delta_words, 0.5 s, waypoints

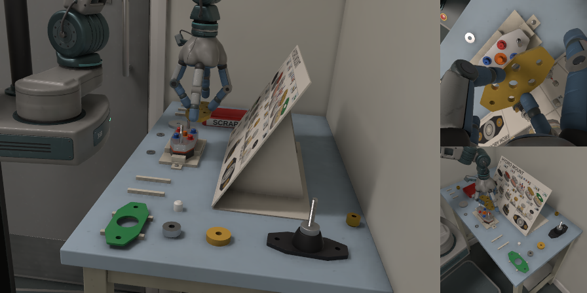R -25 301 1025, 0 100 0, 99 0 -10, 38, tips 0 -29 156, 98 0 156, 0 28 156, -98 0 156. Base. Camera 430, 3 37 93, 100 -7 0

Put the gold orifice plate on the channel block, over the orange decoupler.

R left 28 down 6 near 1 tipaway 0 close 15t500513494i500500500m500479490r500500500 B500500500
